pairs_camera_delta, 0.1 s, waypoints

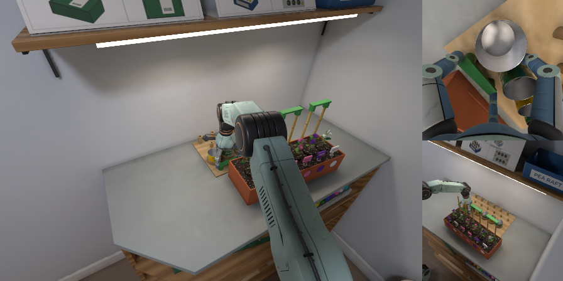R 64 81 967, 0 78 63, 52 -54 66, 106, tips 0 -64 147, 48 28 148, -54 34 147. Base. Camera 1574, 0 -77 -63

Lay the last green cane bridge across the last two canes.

position x=+0 y=-12 z=-9 grip=-15 thumb thumb_x=+0 thumb_y=+6 thumb_z=+0 index index_x=+0 index_y=+0 index_z=+0 middle middle_x=+6 middle_y=-8 middle_z=+0 | base forward=+0 left=+0 turn_left=+0.0
